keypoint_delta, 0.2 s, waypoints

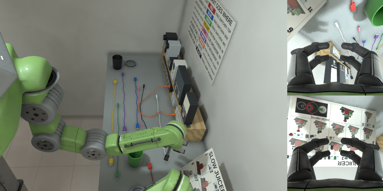R 259 842 325, 46 88 12, -25 0 97, 26, tips 18 -21 131, 18 21 131, -18 20 131, -18 -21 131. L 210 872 616, 17 89 43, -93 -1 37, 26, tips 19 21 130, 18 -21 130, -18 -21 130, -18 21 130. Base. Camera 1070, 6 68 73, 100 -9 0

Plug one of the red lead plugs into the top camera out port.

R500500500499500504501500496t500500500i500500500m500500500r500500500 L487527492484501495488500508t500500500i500500500m500500500r500500500 B500500500
